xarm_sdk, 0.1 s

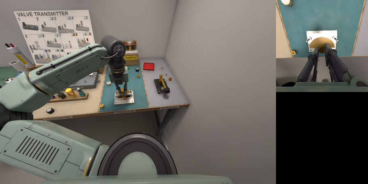R 574 83 84, 1 -1 -100, 7 -100 1, 17. Base. Camera 233 -1 481, 64 -1 -76, -1 -100 0
arm.set_servo_cartesian([573.7, 83.2, 84.3, 179.6, -0.4, 3.8])
arm.set_gripper_position(123)
base.move(0.0, 0.0, 0.0)

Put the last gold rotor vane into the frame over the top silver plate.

arm.set_servo_cartesian([573.7, 83.2, 79.0, 179.6, -0.4, 3.8])
arm.set_gripper_position(0)
base.move(-0.1, 0.1, 0.0)
